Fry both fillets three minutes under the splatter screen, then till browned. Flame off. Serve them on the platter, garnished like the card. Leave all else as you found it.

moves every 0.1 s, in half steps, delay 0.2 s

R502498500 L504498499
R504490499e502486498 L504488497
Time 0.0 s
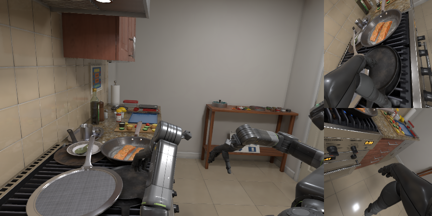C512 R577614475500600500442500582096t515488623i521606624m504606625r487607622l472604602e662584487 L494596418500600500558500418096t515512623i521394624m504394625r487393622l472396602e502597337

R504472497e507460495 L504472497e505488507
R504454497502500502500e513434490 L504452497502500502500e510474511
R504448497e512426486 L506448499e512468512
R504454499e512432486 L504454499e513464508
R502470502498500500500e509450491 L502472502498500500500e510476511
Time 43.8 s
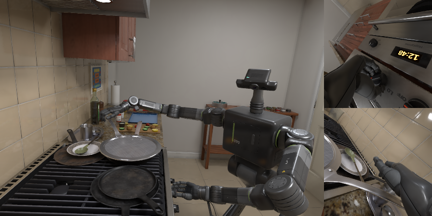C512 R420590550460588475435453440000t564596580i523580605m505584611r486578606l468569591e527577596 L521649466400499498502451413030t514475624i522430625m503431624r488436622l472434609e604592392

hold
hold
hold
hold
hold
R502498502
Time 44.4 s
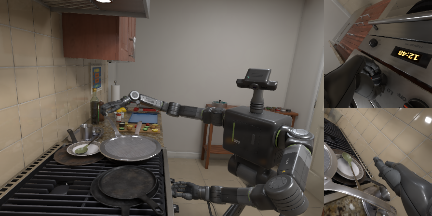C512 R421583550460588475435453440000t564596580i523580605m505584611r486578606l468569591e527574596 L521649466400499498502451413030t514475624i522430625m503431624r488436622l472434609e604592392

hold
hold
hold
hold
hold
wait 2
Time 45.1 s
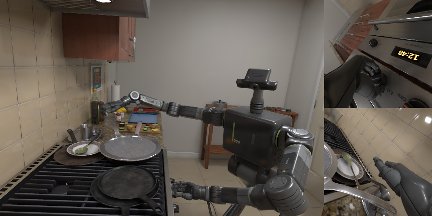C512 R421583551460588475435453440000t564596580i523580605m505584611r486578606l468569591e527574596 L521649466400499498502451413030t514475624i522430625m503431624r488436622l472434609e604592392

hold
hold
hold
hold
hold
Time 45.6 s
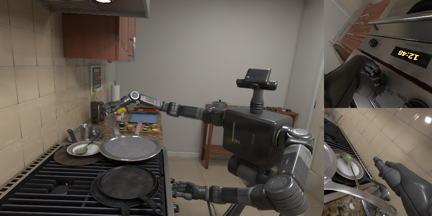C512 R421583551460588475435453440000t564596580i523580605m505584611r486578606l468569591e527574596 L521649466400499498502451413030t514475624i522430625m503431624r488436622l472434609e604592392

hold
hold
hold
hold
hold
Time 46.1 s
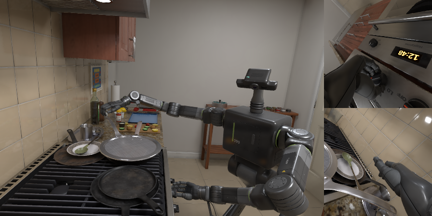C512 R421583551460588475435453440000t564596580i523580605m505584611r486578606l468569591e527574596 L521649466400499498502451413030t514475624i522430625m503431624r488436622l472434609e604592392

hold
hold
hold
Lt504458481m502514495
hold
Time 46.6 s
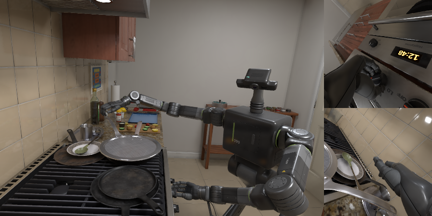C512 R421583551460588475435453440000t564596580i523580605m505584611r486578606l468569591e527574596 L521649466400499498502451413030t514475624i522430625m503431624r488436622l472434609e604592392

hold
hold
hold
hold
hold
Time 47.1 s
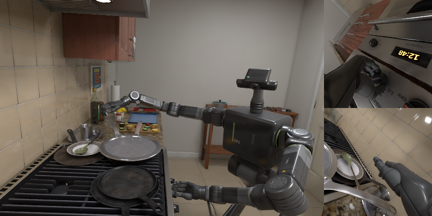C512 R421583551460588475435453440000t564596580i523580605m505584611r486578606l468569591e527574596 L521649466400499498502452413030t515476624i522430625m504431625r488436622l472434609e604592392

hold
hold
hold
hold
hold
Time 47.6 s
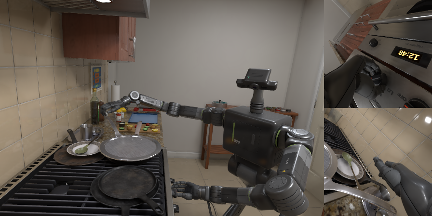C512 R421583551460588475435453440000t564596580i523580605m505584611r486578606l468569591e527574596 L521649466400499498502452413030t515476624i522430625m504431625r488436622l472434609e604592392

hold
hold
hold
hold
hold
